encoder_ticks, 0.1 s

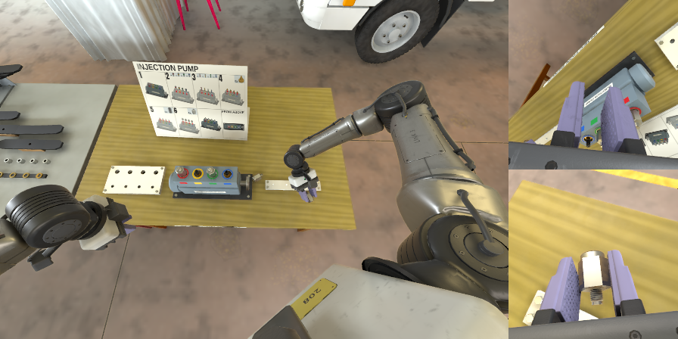R joints 67 54 -123 103 108 -75 45, 233 -314 68, -78 9 -62, 11 99 0, 29. L joints 103 49 -111 124 91 -76 -18, 424 205 320, 0 0 -100, 100 -2 0, 20. Torso joints 443. Base. Camera 207 -32 787, 31 -21 -93, -57 -82 0
2813,2665,652,3218,3281,1194,2564,29,3219,2607,787,3461,3080,1181,1848,20,443,0,0,2048

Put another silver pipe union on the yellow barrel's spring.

2885,2704,650,3376,3206,1251,2725,0,3220,2607,787,3460,3080,1180,1847,20,443,0,0,2048
